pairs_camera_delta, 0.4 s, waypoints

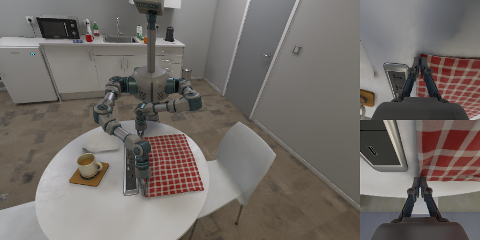R -174 351 839, 2 99 14, 96 -6 29, 2. L -267 117 1163, -16 81 57, 95 -3 30, 2. Base. Camera 1562, 10 -81 -57

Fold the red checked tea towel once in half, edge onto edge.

R: position x=+0 y=+0 z=+0 grip=-2 | L: position x=+2 y=+1 z=+0 rotation rx=+0.0 ry=+0.1 rz=+0.0 grip=-2 | base forward=+0 left=+0 turn_left=+0.0
